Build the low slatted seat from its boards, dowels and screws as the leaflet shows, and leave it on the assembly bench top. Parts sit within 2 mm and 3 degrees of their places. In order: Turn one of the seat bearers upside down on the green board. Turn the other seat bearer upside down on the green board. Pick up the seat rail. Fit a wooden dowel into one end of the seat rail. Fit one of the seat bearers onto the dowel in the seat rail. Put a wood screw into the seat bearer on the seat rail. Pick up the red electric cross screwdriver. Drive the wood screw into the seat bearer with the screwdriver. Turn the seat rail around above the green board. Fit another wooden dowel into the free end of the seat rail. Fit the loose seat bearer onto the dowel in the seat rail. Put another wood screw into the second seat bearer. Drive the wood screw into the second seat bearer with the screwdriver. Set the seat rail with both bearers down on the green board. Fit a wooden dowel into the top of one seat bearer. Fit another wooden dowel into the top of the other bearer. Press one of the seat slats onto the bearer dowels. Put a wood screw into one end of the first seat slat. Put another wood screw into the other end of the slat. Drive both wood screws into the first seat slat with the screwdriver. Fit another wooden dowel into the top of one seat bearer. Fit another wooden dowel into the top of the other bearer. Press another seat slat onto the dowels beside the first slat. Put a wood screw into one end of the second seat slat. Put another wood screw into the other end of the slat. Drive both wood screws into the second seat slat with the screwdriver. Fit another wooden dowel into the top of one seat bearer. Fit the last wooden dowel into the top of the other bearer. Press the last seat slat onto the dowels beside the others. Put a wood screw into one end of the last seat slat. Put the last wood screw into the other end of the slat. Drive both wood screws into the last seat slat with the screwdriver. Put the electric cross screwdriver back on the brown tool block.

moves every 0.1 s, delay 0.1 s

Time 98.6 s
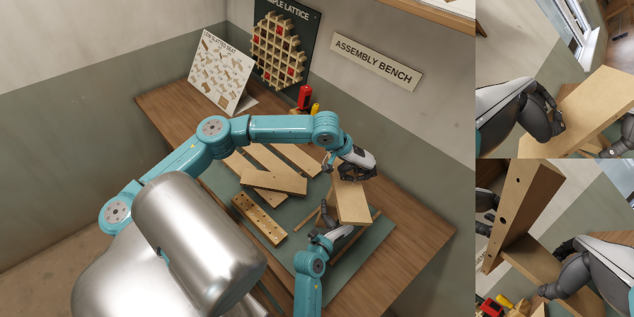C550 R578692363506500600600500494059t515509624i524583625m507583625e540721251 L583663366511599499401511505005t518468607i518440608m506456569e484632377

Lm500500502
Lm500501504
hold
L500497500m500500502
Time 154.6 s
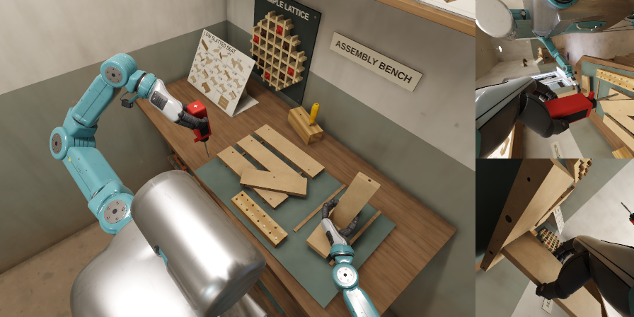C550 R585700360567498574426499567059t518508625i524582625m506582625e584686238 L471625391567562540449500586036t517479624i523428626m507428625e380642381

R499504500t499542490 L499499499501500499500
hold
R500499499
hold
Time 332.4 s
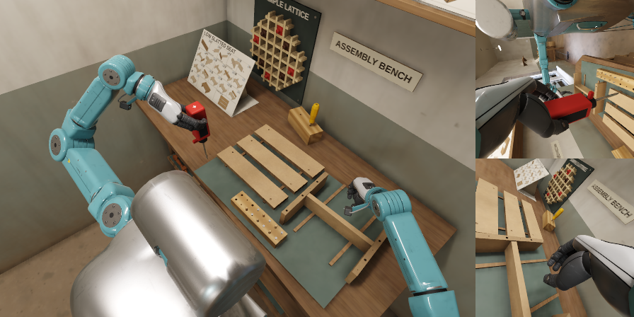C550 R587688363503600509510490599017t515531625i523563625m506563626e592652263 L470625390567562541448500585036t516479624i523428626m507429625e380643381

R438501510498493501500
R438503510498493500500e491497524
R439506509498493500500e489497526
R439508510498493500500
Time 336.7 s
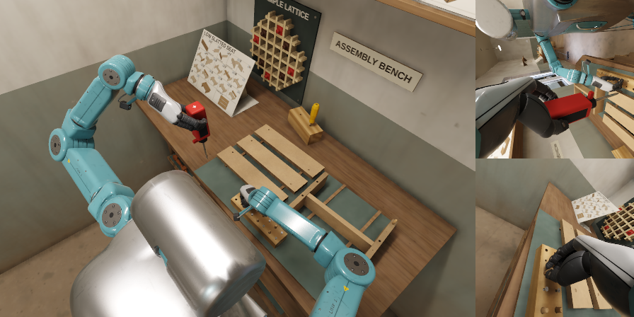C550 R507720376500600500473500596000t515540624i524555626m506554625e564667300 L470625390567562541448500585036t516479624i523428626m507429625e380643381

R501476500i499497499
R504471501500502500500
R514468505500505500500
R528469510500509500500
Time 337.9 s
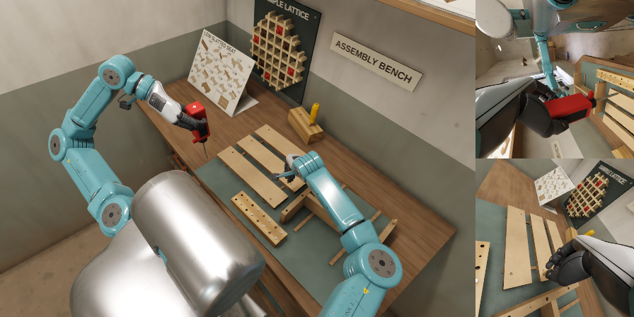C550 R546693390499600500506500600000t515540624i524555625m506554625e571651298 L470625390567562541448500585036t516479624i523428626m507429625e379643380

R548506517501512499500
R542511515501512499500
R534515512501510499500
R524518509500508499500
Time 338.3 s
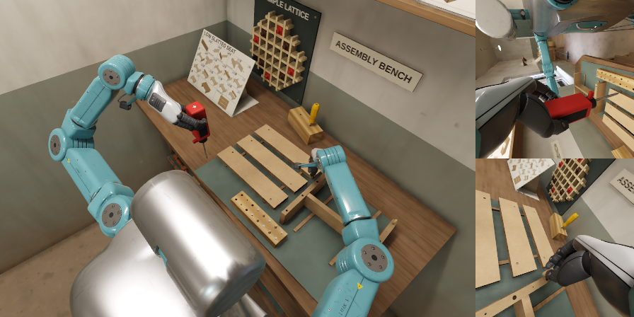C550 R567695397499600500523500597000t515540624i524555625m506554625e567652302 L470625390567562541448500585036t516479624i523428626m507429625e379643380

R515519506500505499500
R506518503
R501513501501501500500
R500506500
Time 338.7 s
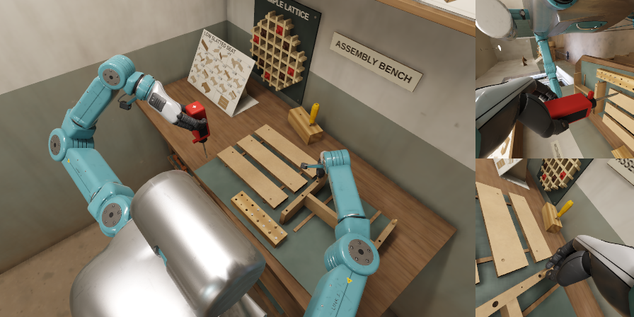C550 R574703400500600500531500595000t515540624i524555625m506554625e562655305 L470625390567562541448500585036t516479624i523428626m507429625e379643380

hold
hold
hold
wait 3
R500502500502500499500
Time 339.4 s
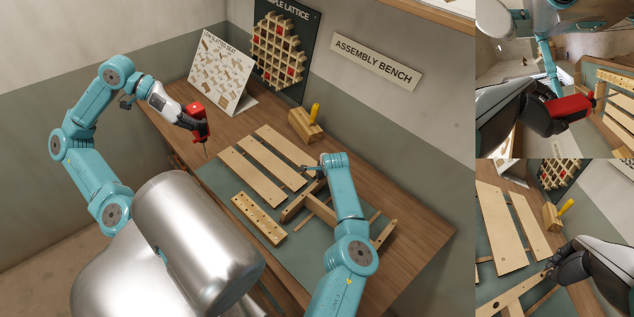C550 R574704400500600500531500595000t515540624i524555625m506554625e562656304 L470625390567562541448500585036t516479624i523428626m507429625e379643380

R501505500503500499500
R501506499503500499500e508502493
R501504499503500499500
R501502499
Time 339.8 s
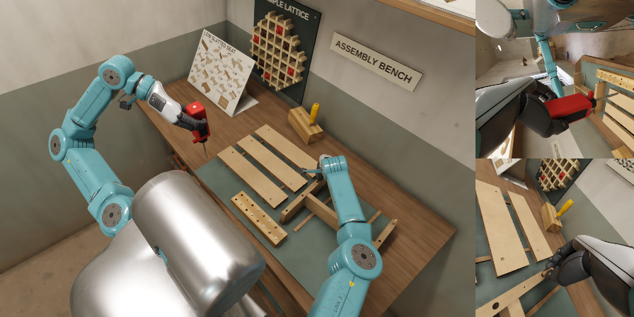C550 R574706400501600504531496595000t515540624i524555625m506554625e564657303 L470625390567562541448500585036t516479624i523428626m507429625e379643380

hold
hold
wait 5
R500501500
R500502500
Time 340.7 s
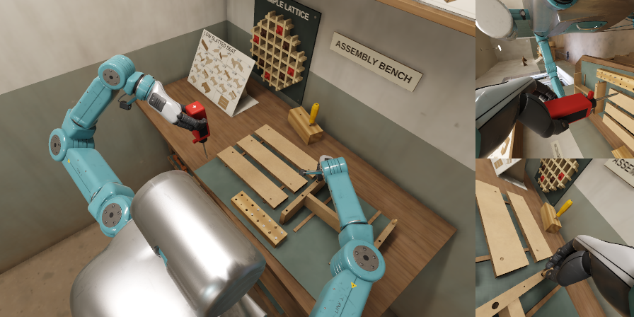C550 R574707400501600505531495595000t515540624i524555625m506554625e566657302 L470625390567562541448500585036t516479624i523428626m507429625e380643381

R500503500
R500503500
R500503500
R500503499
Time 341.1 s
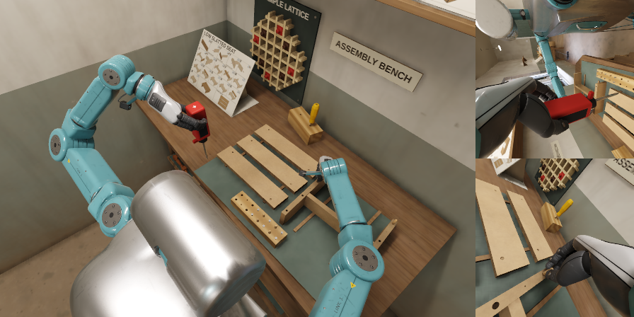C550 R574708400501600505531495595000t515540624i524555625m506554625e565657302 L470625390567562541448500585036t516479624i523428626m507429625e380643381

hold
R500501500
hold
hold
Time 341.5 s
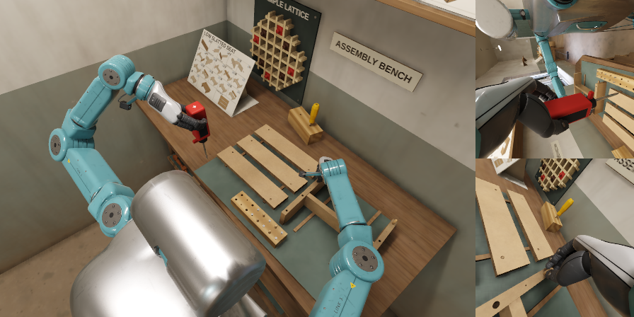C550 R574708400501600505531495595000t515540624i524555625m506554625e565658302 L470625390567562541448500585036t516479624i523428626m507429625e380643381

hold
hold
hold
hold
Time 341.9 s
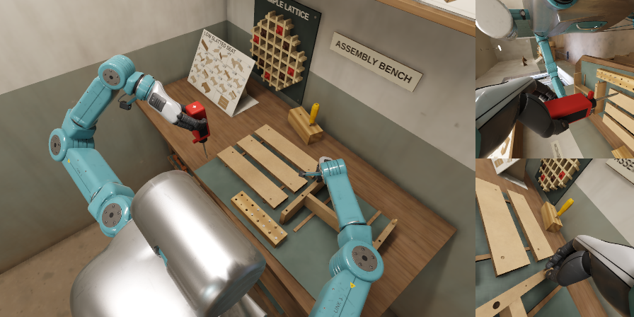C550 R574709400501600505531495595000t515540624i524555625m506554625e565658302 L470625390567562541448500585036t516479624i523428626m507429625e380643381

hold
hold
hold
hold
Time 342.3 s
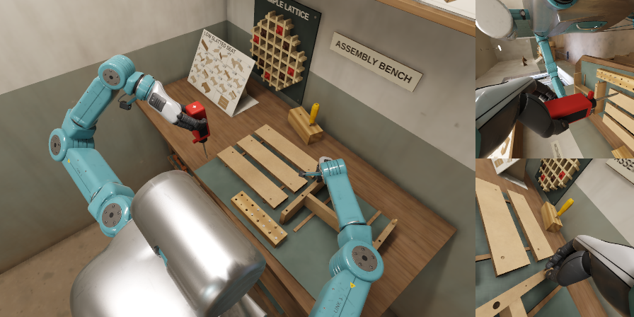C550 R574709400501600505531495595000t515540624i524555625m506554625e565658302 L470625390567562541448500585036t516479624i523428626m507429625e380643381

hold
hold
Rt500499500i500501500m500502500
Rt500484503i502516503m501517503
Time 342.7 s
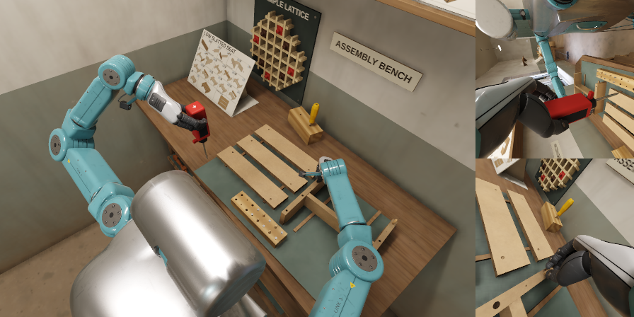C550 R574709400501600505531495595000t515540624i524555625m506554625e565658302 L470625390567562541448500585036t516479624i523428626m507429625e380643381

Rt500464502i501535502m501533503
Rt500458499i500539499m500542499
Rt500469498i498529497
hold
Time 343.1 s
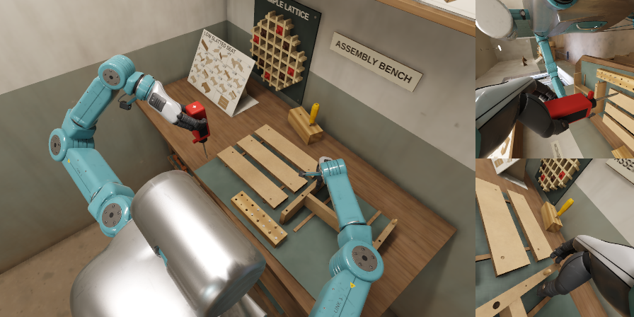C550 R574709400501600505531495595075t515502626i525592627m507592627e565658302 L470625390567562541448500585036t516479624i523428626m507429625e380643381

Ri499505499
hold
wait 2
R500498499 L498499503500498500500
R500494499 L493499511500493500500
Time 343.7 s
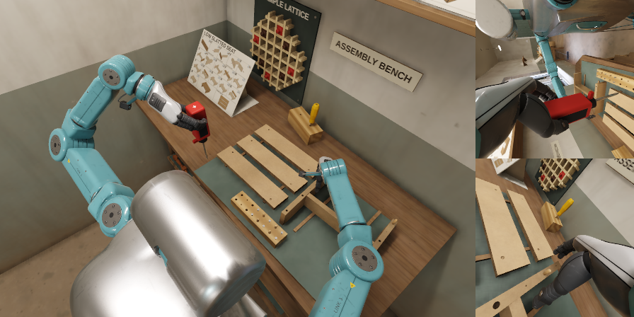C550 R574708400501600505531495595093t515493624i524601625m507601625e565658302 L470625390567562541448500585036t516479624i523428626m507429625e380643381

R500488500 L488499519500488500500
R500482500 L486499524500484500500
R502478498501502500500 L485500526500483500500
R507479494501509500500 L486500524500484500500
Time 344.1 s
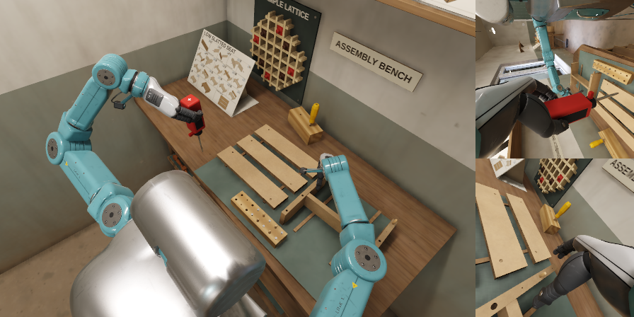C550 R574702400502600505532494594093t515493624i524601625m507601625e567655301 L464625401557562554431500572036t516479624i523428626m507429625e377645378

R513481488502515500500 L489499518500487500500
R521481482502520500500 L494499509
R530481476501524500500e516486486
R539483470500527500500e516485484
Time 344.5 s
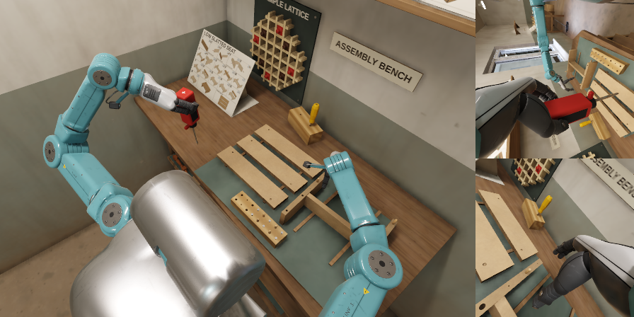C550 R581695394503600507553492585093t515493624i524601625m507601625e571652298 L461625406550562560423500564036t516479624i523428626m507429625e376645377

R545488464499527500500
R548495461499526500500
R548501460498524501500
R547508459498523502500
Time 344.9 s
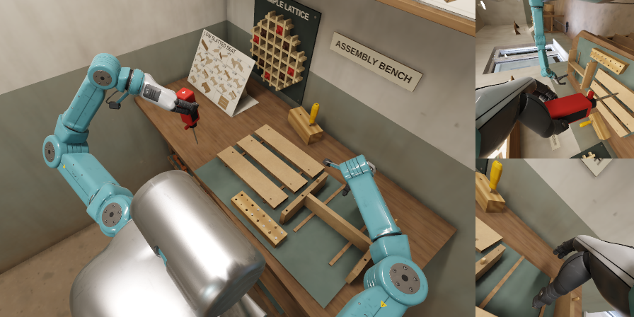C550 R600691379505600505581493559093t515493624i524601625m507601625e579648290 L461625406550562560423500564036t516479624i523428626m507429625e376645377

R544512460498522502500e513502481 L500499500
R539516463498520502500e510503484
R533517467498517503500e508505486
R527517471499515503500e506507488
